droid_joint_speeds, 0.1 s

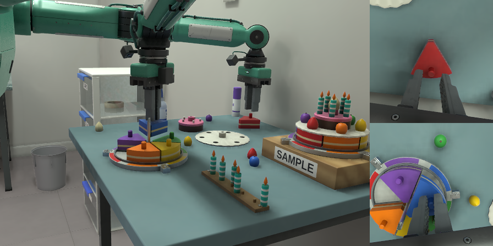R joints 105 29 -110 121 -85 73 -41, 451 -75 85, 0 0 -100, 77 64 0, 9. L joints 88 2 -93 32 92 -86 34, 803 74 64, 0 0 -100, -7 100 0, 26. Torso joints 559. Camera 248 -854 260, 33 91 -23, 94 -34 3

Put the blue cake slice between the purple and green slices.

[-0.06, -0.01, -0.03, -0.02, -0.06, -0.03, 0.00, 1.00, -0.07, 0.00, 0.00, 0.01, -0.03, 0.06, 0.01, 0.77, 0.000]
